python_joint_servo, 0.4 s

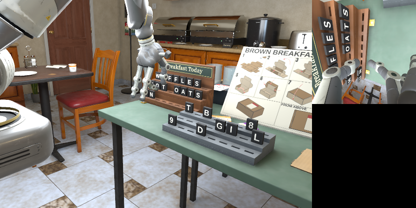R joints 28 41 54 98 136 -54 70, 713 96 115, 38 -3 -93, -92 7 -38, 22, tips 0 -24 176, 30 125 157, 0 22 178, -30 122 160. Torso joints 651. Base. Camera -73 -571 340, 72 63 -29, 66 -75 1
arm.servo_j([0.496, 0.710, 0.946, 1.716, 2.377, -0.938, 1.214])
arm.gripper.move(0.022)
arm.move_thumb(0.000, -0.024, 0.176)
arm.move_index(0.030, 0.125, 0.157)
arm.move_middle(0.000, 0.022, 0.178)
arm.move_ring(-0.030, 0.122, 0.160)
torso.move(0.651)
base.move(0.000, 0.000, 0.000)

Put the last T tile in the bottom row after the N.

arm.servo_j([0.759, 0.663, 1.030, 1.817, 2.446, -0.898, 1.005])
arm.move_thumb(0.000, -0.025, 0.176)
arm.move_index(0.030, 0.125, 0.156)
arm.move_middle(0.000, 0.021, 0.178)
arm.move_ring(-0.030, 0.125, 0.157)
